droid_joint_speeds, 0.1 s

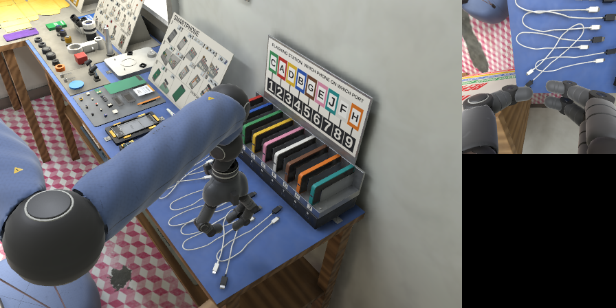R joints 124 87 -131 116 -85 -3 124, 520 -644 146, -1 -4 -100, 100 -9 -1, 20, tips 0 -22 158, 15 21 160, -15 21 160. Torso joints 712. Base. Camera 107 -1206 1001, 45 60 -66, 81 -59 1

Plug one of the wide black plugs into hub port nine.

[-0.02, 0.10, 0.06, 0.02, -0.07, -0.11, 0.43, 0.86, 0.000, 0.000, 0.000, 0.000, 0.000, 0.000, 0.000, 0.000, 0.000, -0.001, 0.000, 0.000, 0.00]
